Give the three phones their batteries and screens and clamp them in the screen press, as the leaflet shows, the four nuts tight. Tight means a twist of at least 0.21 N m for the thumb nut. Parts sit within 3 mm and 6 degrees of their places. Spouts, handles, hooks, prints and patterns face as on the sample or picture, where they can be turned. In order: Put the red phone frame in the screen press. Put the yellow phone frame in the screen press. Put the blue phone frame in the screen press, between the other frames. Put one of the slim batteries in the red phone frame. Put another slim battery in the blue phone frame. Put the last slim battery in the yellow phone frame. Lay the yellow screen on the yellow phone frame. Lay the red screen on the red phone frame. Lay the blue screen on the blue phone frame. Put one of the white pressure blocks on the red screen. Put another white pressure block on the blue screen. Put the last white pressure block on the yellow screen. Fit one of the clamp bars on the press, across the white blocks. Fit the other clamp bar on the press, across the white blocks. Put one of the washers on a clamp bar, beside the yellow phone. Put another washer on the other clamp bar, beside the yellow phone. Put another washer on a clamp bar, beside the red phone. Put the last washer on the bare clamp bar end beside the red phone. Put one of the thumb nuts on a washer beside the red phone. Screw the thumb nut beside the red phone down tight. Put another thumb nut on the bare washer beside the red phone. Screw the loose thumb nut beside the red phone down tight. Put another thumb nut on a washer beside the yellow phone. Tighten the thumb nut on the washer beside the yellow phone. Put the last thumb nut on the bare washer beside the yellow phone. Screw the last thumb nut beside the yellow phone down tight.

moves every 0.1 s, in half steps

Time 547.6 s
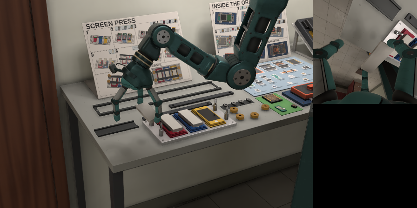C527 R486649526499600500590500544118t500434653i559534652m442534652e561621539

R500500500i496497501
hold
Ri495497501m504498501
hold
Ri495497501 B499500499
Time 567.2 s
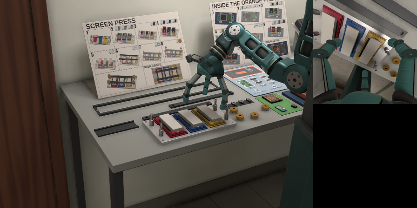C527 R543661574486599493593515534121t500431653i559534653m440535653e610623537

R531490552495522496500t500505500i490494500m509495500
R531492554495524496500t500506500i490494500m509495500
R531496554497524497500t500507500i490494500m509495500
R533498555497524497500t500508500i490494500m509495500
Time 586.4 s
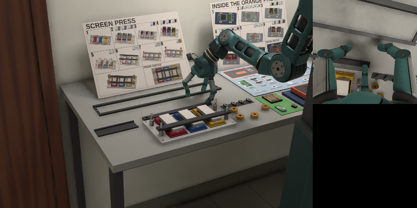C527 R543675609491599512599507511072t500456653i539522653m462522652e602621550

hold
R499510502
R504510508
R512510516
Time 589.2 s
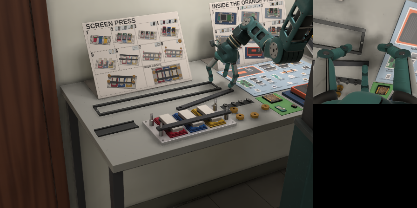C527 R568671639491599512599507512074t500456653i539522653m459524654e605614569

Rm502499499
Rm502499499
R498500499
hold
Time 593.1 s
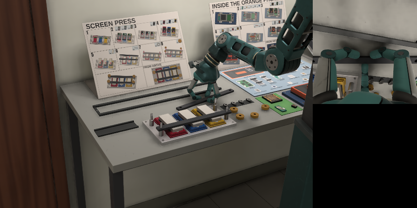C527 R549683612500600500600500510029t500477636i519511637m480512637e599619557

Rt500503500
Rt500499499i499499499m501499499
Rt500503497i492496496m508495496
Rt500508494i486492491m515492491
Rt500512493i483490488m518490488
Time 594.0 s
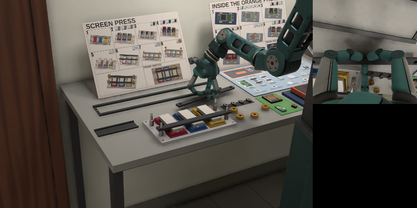C527 R547677610500600500600500509020t500485633i513507634m478512637e599619556

R469444448500506500500t500503498i491495493m517490489
R459452432501510498500t500502498i492496493m516491490
R454462422500512500500t500501499i493496494m515491491
R451470419500510500500i494497495m514492492
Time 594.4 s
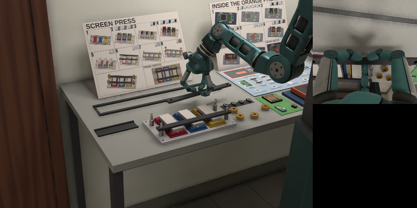C527 R540668598500600500600500503020t500485633i513507634m478512637e600621548

R449478416500510500500
R447484416500510500500t500500499
R452490421499510502500m513492492
R459496432497508501500i495497496
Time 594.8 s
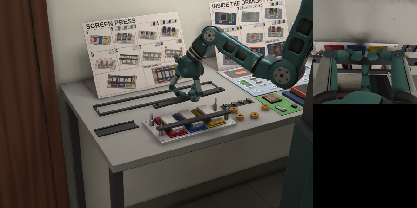C527 R528665578500600501600500495021t500484633i513508634m479512637e599622542

R470502448498506499500t500501499i494497495m514492492
R482508471t500502499i493496494m515492491
R492508487
R499504497499500502500t500503499
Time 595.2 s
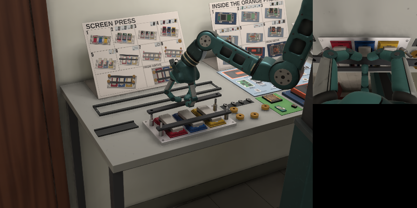C527 R525666573501600500600499493021t500484633i513508634m479512637e599622540

hold
R502500501
Rt500502498
hold
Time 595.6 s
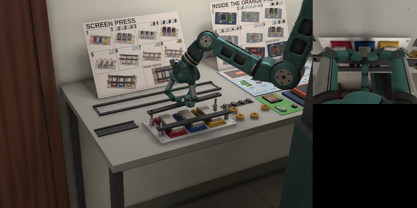C527 R525666573500600500600500493021t500484633i513508634m479512637e599622540

Ri494496495
Rt500502499m514492492
hold
R500502500499500502500
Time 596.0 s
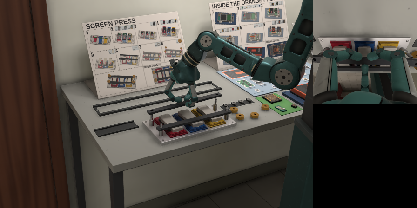C527 R525666573500600500600500493021t500484633i513508634m479512637e599622540

R497508503496498507500
R499514504496496507500
R499516502
R500514500499500502500
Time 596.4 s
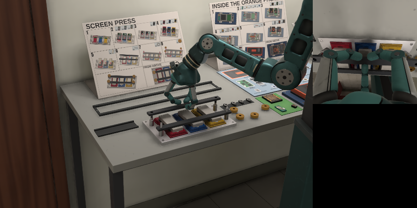C527 R524669573496600498600503494021t500484633i513508634m479512637e600622540

hold
hold
hold
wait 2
R500506500
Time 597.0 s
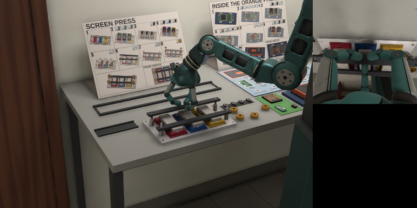C527 R524670573496600498600504494021t500484633i513508634m479512637e600622540

R500514500
R500518500
R500516500
R500510500
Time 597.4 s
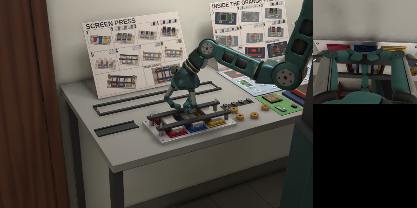C527 R524673573496600498600504494021t500484633i513508634m479512637e601622540

R502506501
hold
R500500500
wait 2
Rt500500499i495497496m512493493
Rt500496501i501501499m507496496
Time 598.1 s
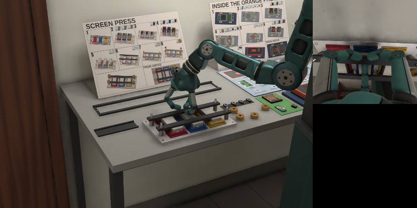C527 R524674573496600498600504494021t500484633i513508634m479512637e601622540

Rt500491503i508504501m501500499
Rt500490504i510506502m498501500
Rt500493502i509505502
Rm497501500
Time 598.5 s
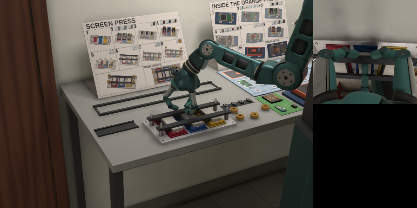C527 R524674573496600498600504494035t500474637i522513636m478513637e601622540

Ri502501501m499501500
hold
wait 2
R500492500
R500482500
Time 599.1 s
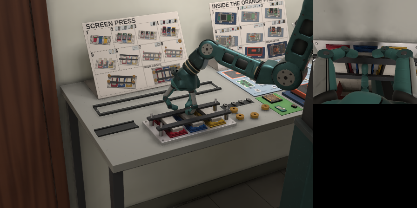C527 R524674573496600498600504494038t500473636i524514637m476514637e601622540

R500474500
R500470500
R500476500
R500488500
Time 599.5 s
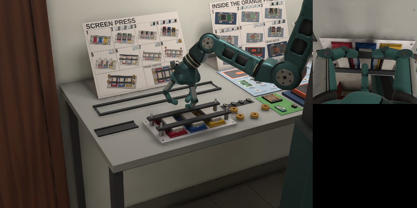C527 R524668573496600498600504494038t500473636i524514637m476514637e600622540

hold
hold
R507488504500498500500t500503500i497498499m503498499
R518478508t500506500i495497499m505497499
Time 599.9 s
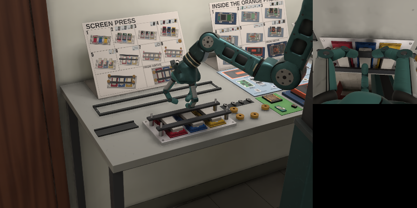C527 R525666574496600498600504494037t500474636i523513637m477513637e600622540

R540476519501498498500i495497500m505497500
R562480530501496498500i496498500m504498500
R579488540501496498500t500500499i498499499m502499499
R587496543t500504497i493496495m507496495
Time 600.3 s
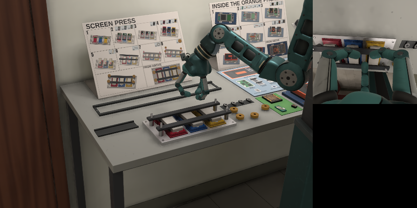C527 R537662579497600498600503497026t500479636i518511636m482511636e605623539

R588500545501500496500t500499500i499499500m501499500
R586504545t500503498i494497497m506497497
R587510543501502496500t500499502i503502503m497502503
R587514543i502501502
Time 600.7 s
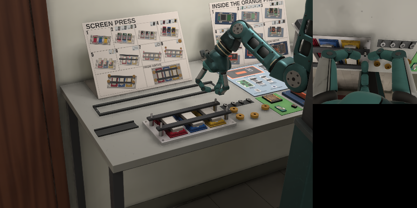C527 R555663589498600499600502496018t500481634i514508634m486508634e611623537

R585522542501504496500
R581530541501506496500
R563540533
R543546522503502499500
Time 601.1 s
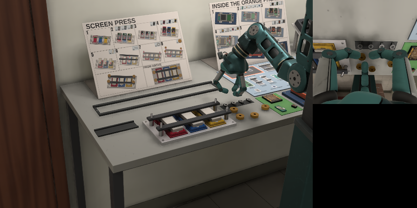C527 R572669597499600499600501493024t500480636i517510636m482510637e613624536

R523540512503502499500
R509526505
R500512500
R500504500501500498500
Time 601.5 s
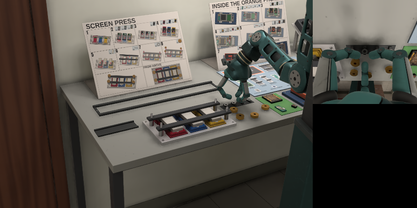C527 R575675599499600500600501492024t500480636i517510636m482510637e613624535

R500500500
hold
hold
R500512500
